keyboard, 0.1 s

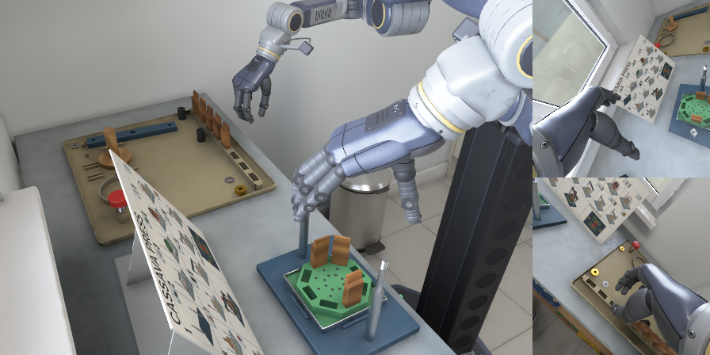R -30 563 1040, 1 100 -1, -75 0 -67, 25, tips 15 27 125, 24 67 125, 6 67 125, -10 40 66, -21 40 59. L 100 333 404, 0 100 0, 97 0 -22, 96, tips 15 12 123, 21 -106 124, 4 -106 125, -13 -107 122, -28 -104 102. Base. Camera 725, 0 59 81, 100 1 0

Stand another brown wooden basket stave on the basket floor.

R> a19 f6 w17 e3
